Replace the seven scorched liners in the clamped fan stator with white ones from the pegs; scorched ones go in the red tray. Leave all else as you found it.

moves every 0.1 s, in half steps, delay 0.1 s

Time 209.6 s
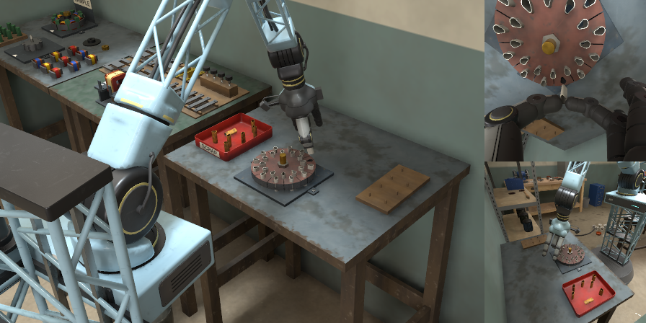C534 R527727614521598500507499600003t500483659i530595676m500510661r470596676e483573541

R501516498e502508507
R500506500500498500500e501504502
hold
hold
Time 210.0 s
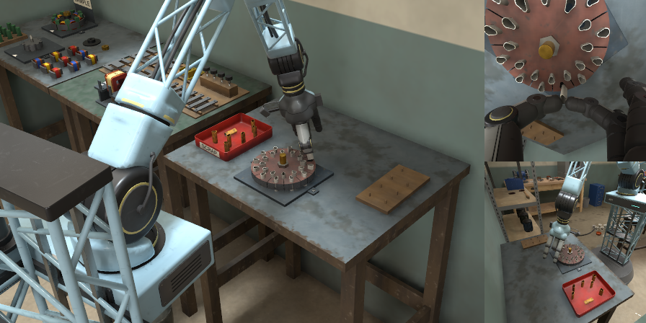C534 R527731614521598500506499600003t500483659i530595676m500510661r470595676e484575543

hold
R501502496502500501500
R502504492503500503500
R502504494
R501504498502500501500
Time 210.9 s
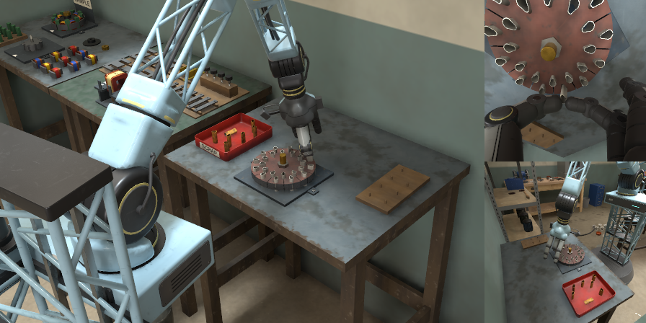C534 R527732613519598502506497600003t500483659i530595676m500510661r470595676e485575542

R501502498498500508500
R505500497497500512500
R508500500498500514500
R507502504497500516500
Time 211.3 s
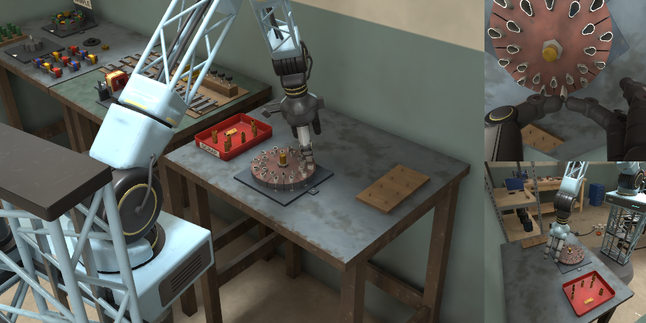C534 R526732613514599501506499600003t500483659i530595676m500510661r470595676e489577540

R506502502495500515500
R507502498496500513500
R507506498499500512500
R506508502499500510500
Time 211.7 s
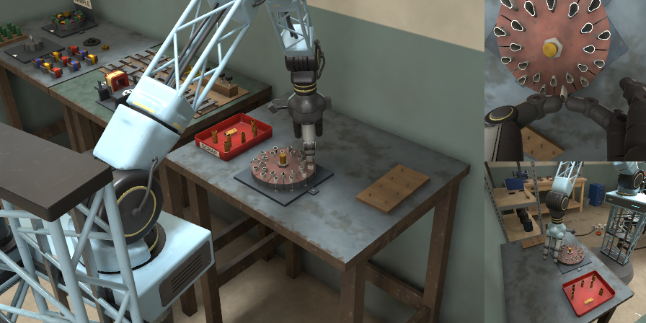C534 R527732613504600498506502600003t500483659i530595676m500510660r470595676e497581537

hold
hold
hold
R500504500t500505497m500493496
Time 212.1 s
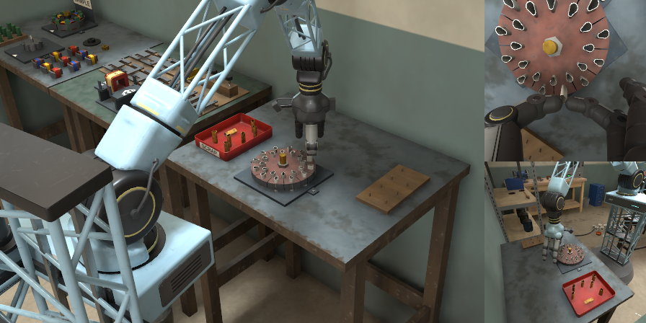C534 R528732613499600498506503600003t500483659i530595676m500510660r470595676e500583536

R500500500t500500501m500499500
R500494500t500499500m500501500
R500486500500496500500
R498486499502482501500t500498500m500502500
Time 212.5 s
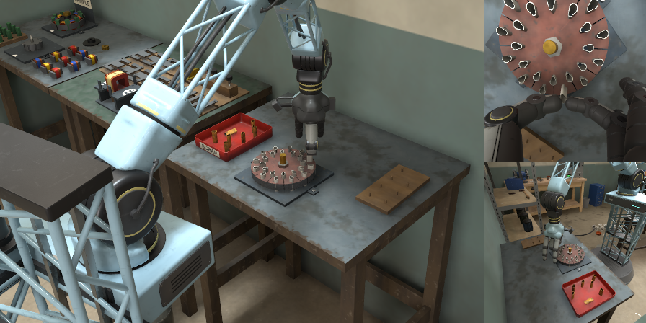C534 R528732613499600497505503600004t500483659i530595676m500510661r470595676e500583536

R496490501504466499500t500496500i500513493m500506500r500513493
R498496501504464499500t500497499i500519490r500519489
R498498501502470499500t500499499i500519489r500519489
R498500499500482500500i500515490r500516489
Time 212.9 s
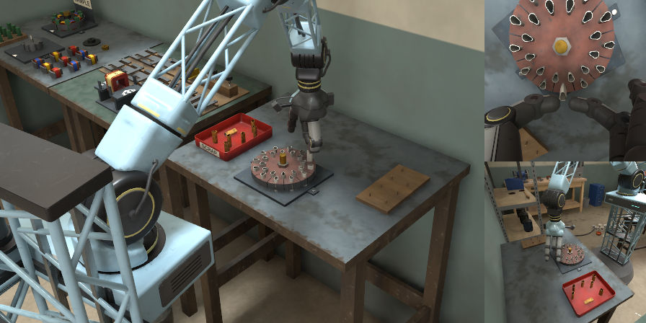C534 R527730614500600500483500599012t500480658i530609669m500516661r470609669e502581533

R500500500500494500500i500509493r500511491
R500500500r500507494
Ri500505496r500504496
Rt500502500i500505495m500498499
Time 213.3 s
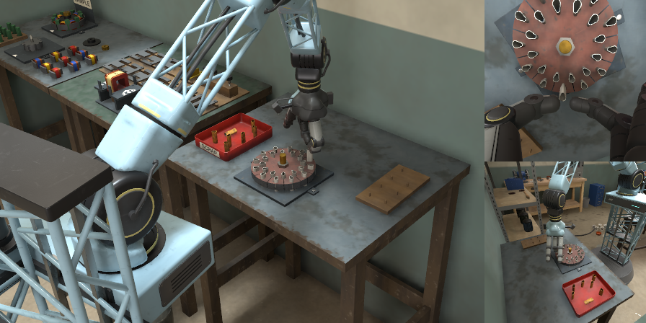C534 R527730614500600500478500598013t500480658i530620661m500516661r470621660e502581533

Rt500505500i500504496m500494499
R500502500t500505500
R500504500t500505500m500495500
R500506500t500504500m500495500
R499510498t500504500m500496500
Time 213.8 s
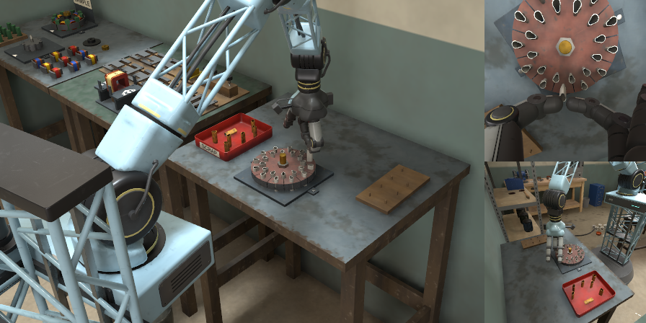C534 R527730614500600500478500598003t500485658i530621661m500511660r470620661e503582533

R499514498t500504500m500497500
R498520499t500504500
R498526499t500500499i500503497m500497499r500504497
R499532498t500501499i500500499m500494497r500501499
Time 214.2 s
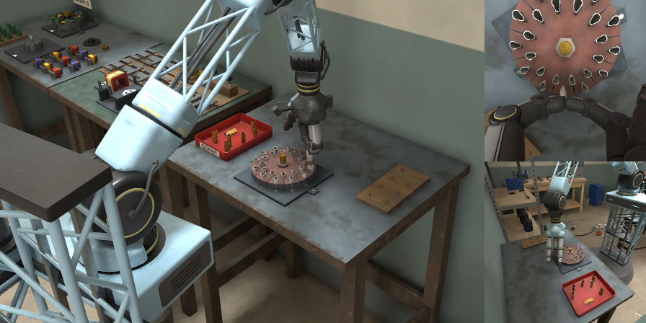C534 R527732614500600500478500598000t500489657i530621661m500508660r470620661e503583534

R499538496t500502499i500496503m500492496r500496503
R501540496i500494505m500492498r500492506
R499546496i500495504m500493499r500492506
R499550496i500496502r500492506
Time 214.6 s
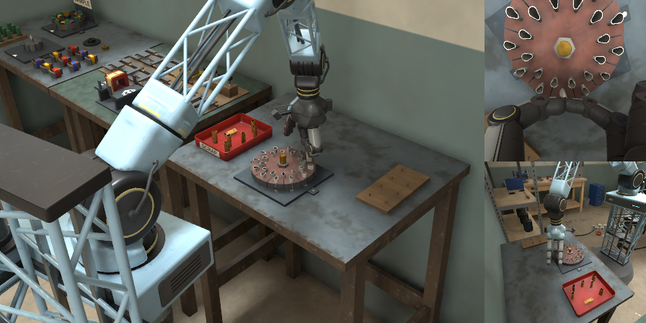C534 R527735614501600500478500598000t500490653i530613667m500508656r470618663e503584535

R497558495i500497502r500492505
R497552497i500497502r500492505
R497542497i500494504r500492505
Ri500496503r500492505
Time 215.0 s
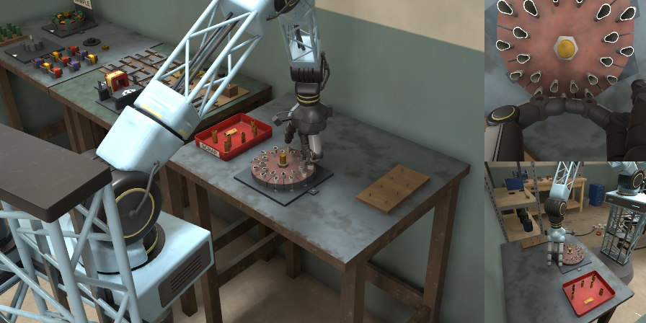C534 R527740613500600500478500598000t500489653i530609669m500507655r470607670e504587537

hold
hold
R497524497t500502503i500502498m500495502r500500499
R497512497t500498504i500509493m500501503r500511493
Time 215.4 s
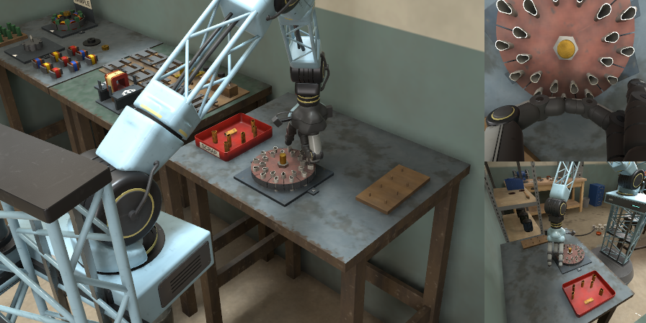C534 R527740613501600501478500598000t500489653i530606672m500507655r470600674e504587537

R497490497t500493505i500517487m500508504r500520487
R495464496t500492504i500517487m500510504r500523484
R487446494500494500500r500514489
R475446486500488500500r500507494
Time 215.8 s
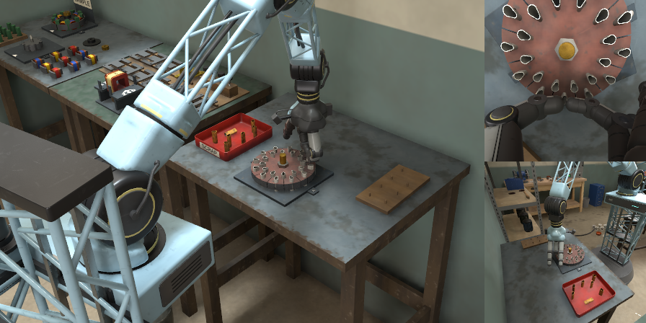C534 R527736613500600500478500598005t500484657i530620661m500513659r470618663e503584535

R450468473500478500500i500502498e488462471
R426486459500466500500e485462475
R405496449500456500500
R395500446498454501500
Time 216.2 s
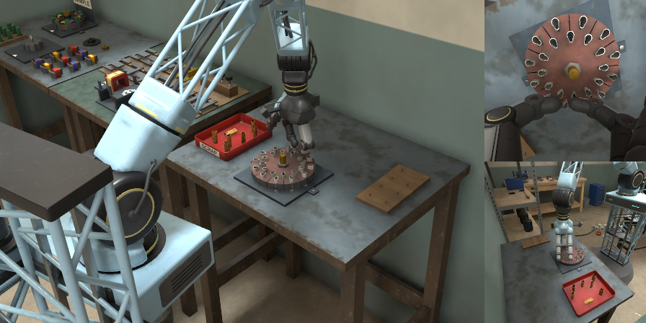C534 R516729608500600501462500593012t500481657i530624657m500517660r470625657e499575529

R406508451498458501500
R426516461499466502500
R453524476499478502500
R477528487500490500500
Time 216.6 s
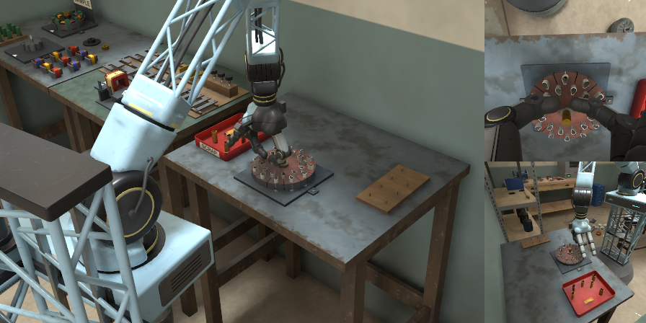C534 R496730597500600500436500577012t500481658i530625657m500517660r470625657e493569527

R493524496
R496514499
hold
R501502498
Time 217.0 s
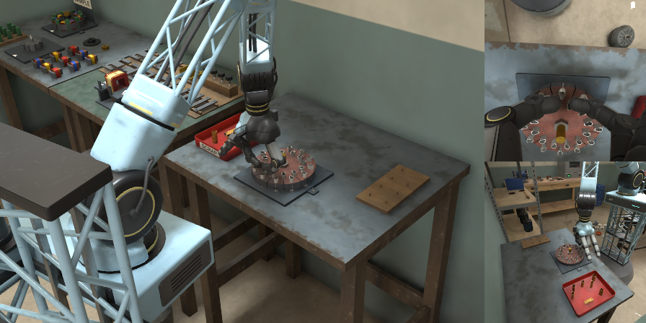C534 R493734596500600501432500574012t500481658i530625657m500517660r470625657e493570529

hold
hold
R501504498t500502500m500498500
R501508498t500505500m500495500
R501508498
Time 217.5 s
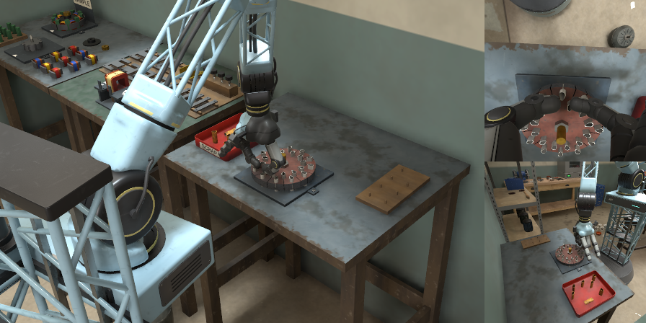C534 R493735596500600500433500574012t500481658i530625657m500516660r470625657e493570529

R500508500t500504500m500495500
R500512500t500504500m500495500
R500516500498498499500m500495500
R501518498t500504500m500496500
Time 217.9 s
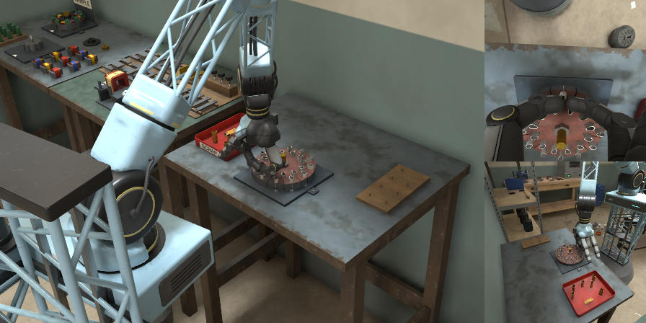C534 R493737595500600500433500574001t500486658i530625657m500510660r470625657e493571531

R498522499500500500500m500499500
R498528499
R498534499
R496536499t500496503i500499501m500495497r500499501
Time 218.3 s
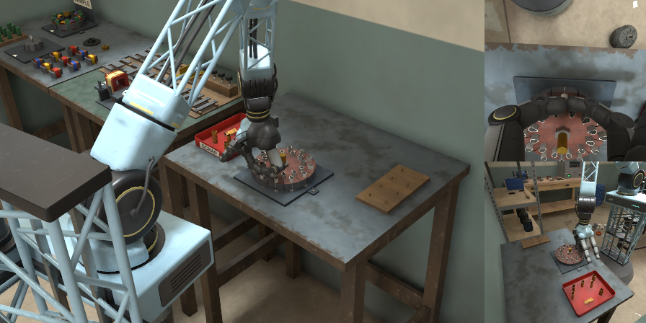C534 R494739595501600500432501574000t500490654i530625657m500511661r470625657e493572532

R496534499t500497504i500494505m500491496r500497503
Rt500499503i500493506m500489495r500492507
Ri500492506r500491508
Ri500492506r500491507
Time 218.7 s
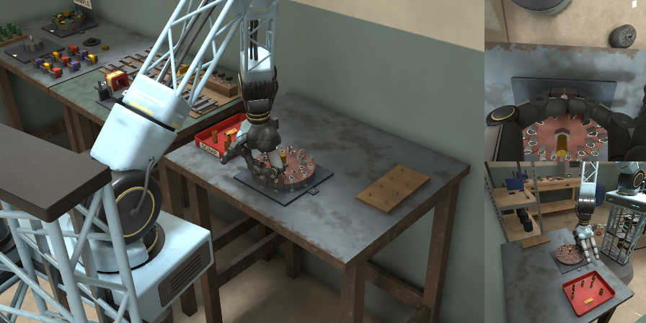C534 R494740595500600501432499574000t500489652i530620661m500511660r470622660e494573532

Ri500492506r500491506
R496530499i500492505r500492505
R498522499i500492505r500492505
R498512499i500492505r500492505
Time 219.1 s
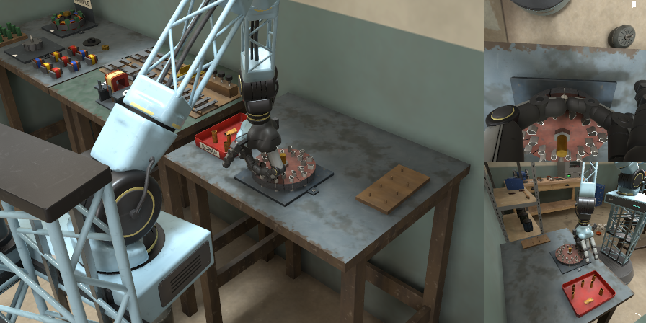C534 R494740595500600502432499573000t500489651i530611668m500511660r470610668e494573532

R498502501i500492505r500492505
R498494501i500492505r500494503
R500490500i500493504
R500488500t500501501r500497501
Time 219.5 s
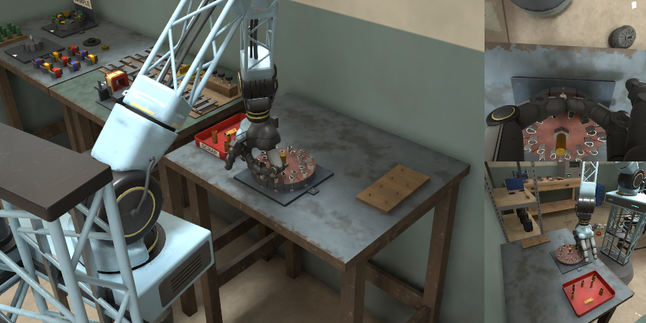C534 R493739595500600500432500574000t500489654i530601674m500508660r470601674e493573532

R502488501i500498501m500492496r500497501
Rt500502501i500499500m500493496r500496502
R500498500
Rt500502500i500499500m500493495
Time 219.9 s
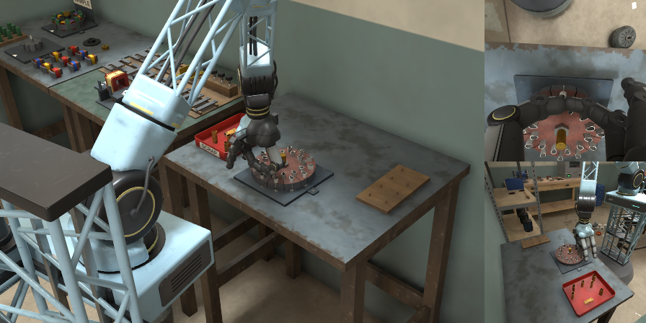C534 R493737596500600500432500574000t500489655i530597676m500507660r470597675e493571531

Rt500502500i500498501m500492495r500499500
R501500498i500497501m500493496r500498500
R503502497t500499501i500499500m500498498r500500499
R503504497i500506497r500507497
R501504498t500498501i500511494r500511495
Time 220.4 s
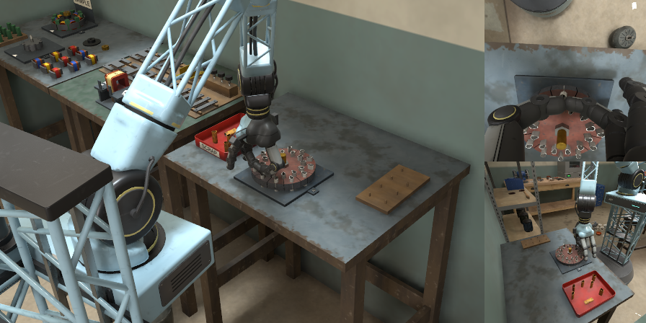C534 R494737595500600500432500574000t500489656i530594677m500507661r470594676e493571531

R498506499i500512494r500511494
R498510499t500499501i500509495r500508495
R501514498i500506497r500506497
R501518498r500504498
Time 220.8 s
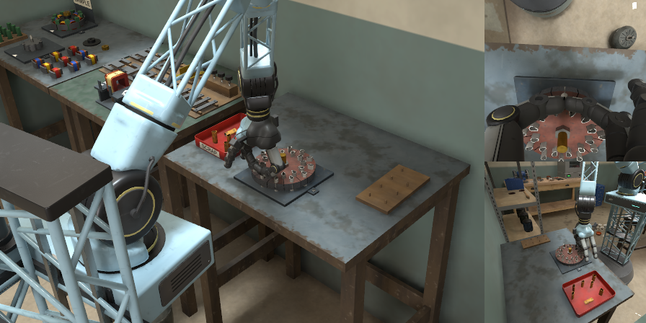C534 R494738595500600500432500574000t500487656i530606670m500507660r470606670e493572531

R501524496i500502499r500502499
R501530496t500501501i500502499m500497500r500502499
R499532496t500503501i500497501m500494500r500497502
R499534496i500495503m500493500r500494504
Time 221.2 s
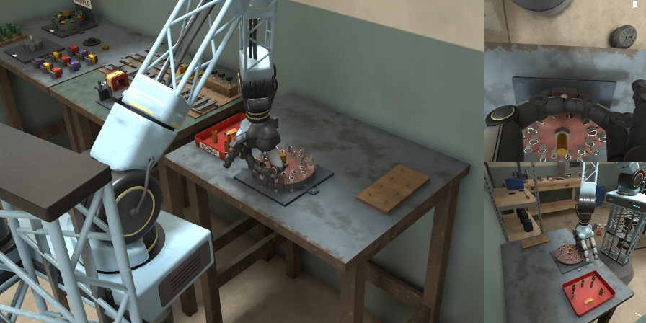C534 R493739595501600500432500574000t500488654i530610668m500507656r470610668e493572532

R499534496i500493504r500493504
Rt500503502i500492505r500494504
Ri500492504r500495503
Rr500495502
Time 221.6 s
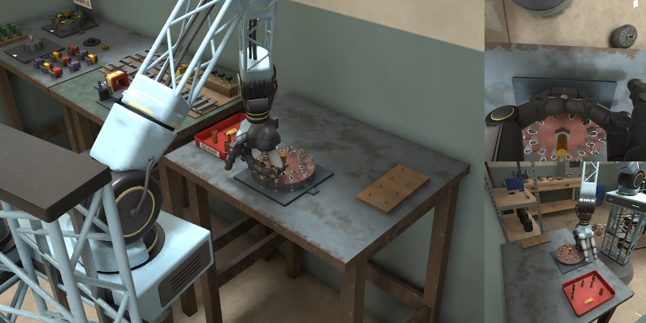C534 R494739595501600500432500574000t500488653i530603672m500507655r470604672e493573533

Ri500496502r500498501
R499534496499500502500i500497501r500498501
R499536498i500497501r500496501
Rr500497501
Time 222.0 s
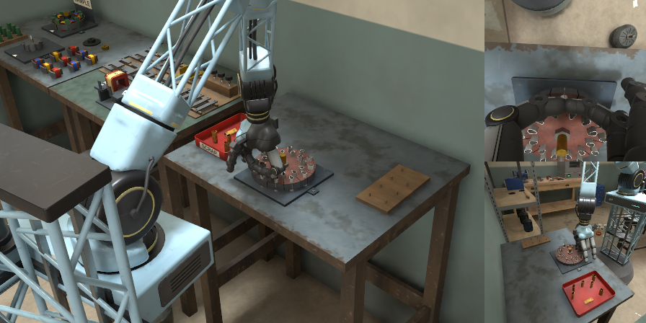C534 R494739595501600501432500574000t500488653i530596676m500507655r470599675e493573533

R500536500r500497501
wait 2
R500526500t500503504i500501500m500494503
R500512500t500495509i500510495m500506509r500509495
R501486498t500479515i500517491m500524515r500517491
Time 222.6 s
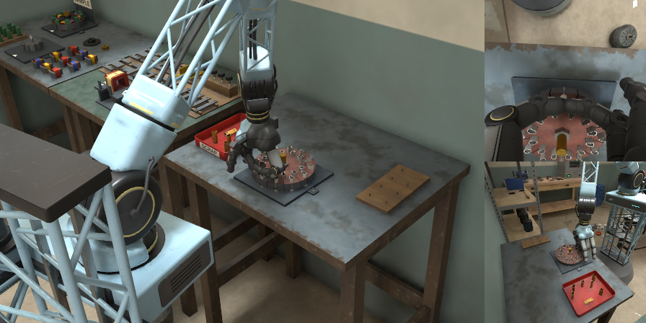C534 R493739595501600500432500574000t500488654i530596676m500506656r470596676e493573533

R501458498t500469516i500525484m500536516r500526483
R501428498t500468512m500536513r500519487
R508408494t500482505i500513489m500519505r500513490
R528404481m500506501
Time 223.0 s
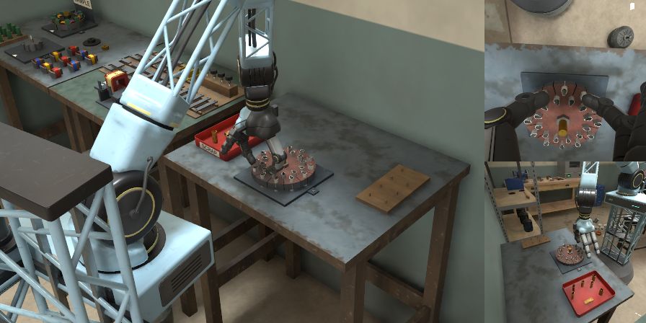C534 R494728595500600501432500574058t500459670i530620661m500541673r470621660e492567527

R551408467t500498500
R574418453i500502499
R585432446t500500499i500500501
R569458456i500500501
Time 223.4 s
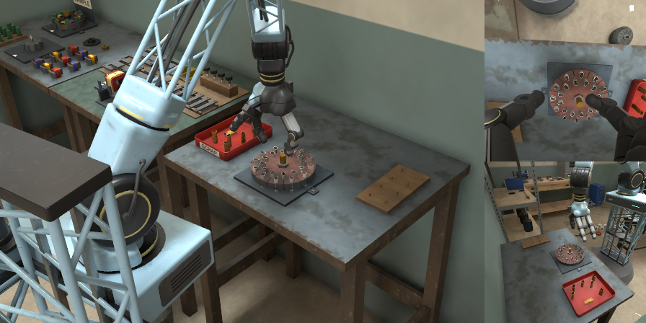C534 R506709587500600501432500574065t500455671i530626656m500543674r470625657e490557510

R546482472
R520498489
R507502496i500501499
hold
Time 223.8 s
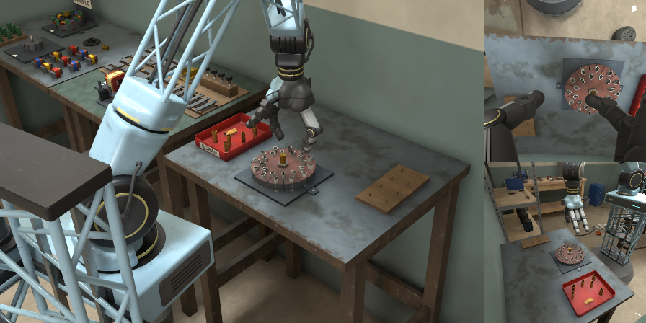C534 R514705582500600501432499574066t500454671i530623658m500543674r470625657e492554502

hold
hold
hold
hold
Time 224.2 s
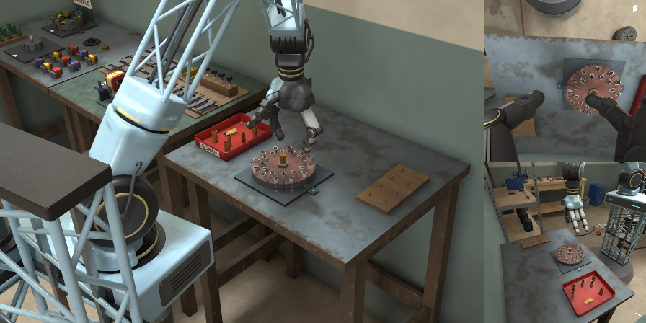C534 R514705582500600500432500574066t500454671i530623658m500543674r470625657e492554502

hold
hold
hold
hold
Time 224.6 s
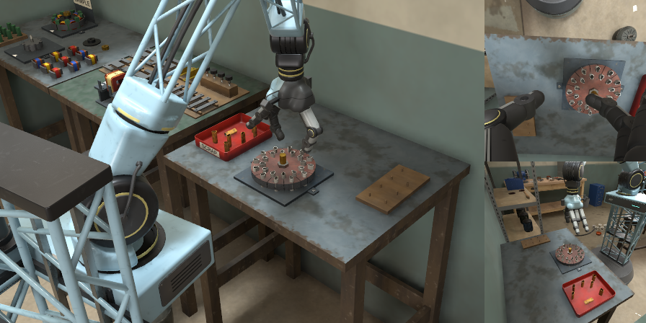C534 R514705582500600500432500574066t500454671i530623658m500543674r470625657e492554502

done
